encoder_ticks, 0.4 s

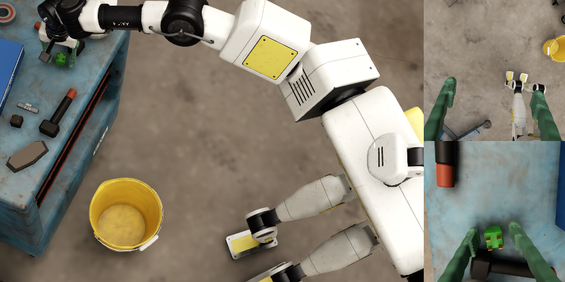R joints -48 141 8 38 -29 57 58, 636 -726 880, 0 0 -100, 86 -51 0, 50. L joints 27 142 32 121 -72 55 148, 401 371 1243, 0 0 -100, 0 -100 0, 124. Torso joints 409. Camera 859 105 2373, -34 -27 -90, -89 39 22
1500,3648,2138,2482,1720,2702,2710,50,2356,3668,2413,3425,1226,2671,3731,124,409

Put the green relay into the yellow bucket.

1497,3647,2142,2484,1722,2697,2711,10,2355,3668,2413,3425,1226,2671,3731,124,409
